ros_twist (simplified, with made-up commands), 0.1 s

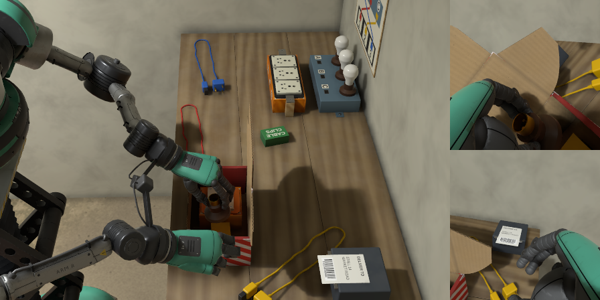R 519 -258 225, 24 49 -84, 97 -18 17, 34, tips 15 22 124, 24 72 125, 6 71 125, -10 40 66, -21 39 60. L 522 -56 147, 32 4 -95, -91 31 -29, 26, tips 15 -27 125, 24 -70 125, 7 -67 125, -10 -43 56, -22 -42 51. Base. Camera 520 -1039 1155, 2 75 -66, 100 -3 0

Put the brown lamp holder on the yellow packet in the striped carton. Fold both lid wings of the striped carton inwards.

right_twist: {linear: {x: 0.158, y: 0.085, z: -0.027}, angular: {x: 0.68, y: 0.11, z: 0.19}}
right_gripper: {position: 0.035}
right_thumb: {thumb_x: 0.000, thumb_y: 0.000, thumb_z: 0.000}
right_index: {index_x: 0.000, index_y: 0.000, index_z: 0.000}
right_middle: {middle_x: 0.000, middle_y: 0.000, middle_z: 0.000}
right_ring: {ring_x: 0.000, ring_y: 0.000, ring_z: 0.000}
right_little: {little_x: 0.000, little_y: 0.000, little_z: 0.000}
left_twist: {linear: {x: 0.015, y: 0.010, z: -0.142}, angular: {x: 0.00, y: 0.00, z: 0.00}}
left_gripper: {position: 0.012}
left_thumb: {thumb_x: 0.000, thumb_y: 0.000, thumb_z: 0.000}
left_index: {index_x: 0.000, index_y: 0.000, index_z: 0.000}
left_middle: {middle_x: 0.000, middle_y: 0.000, middle_z: 0.000}
left_ring: {ring_x: 0.000, ring_y: 0.000, ring_z: 0.000}
left_little: {little_x: 0.000, little_y: 0.000, little_z: 0.000}
cmd_vel: {linear: {x: 0.000, y: 0.000}, angular: {z: 0.00}}
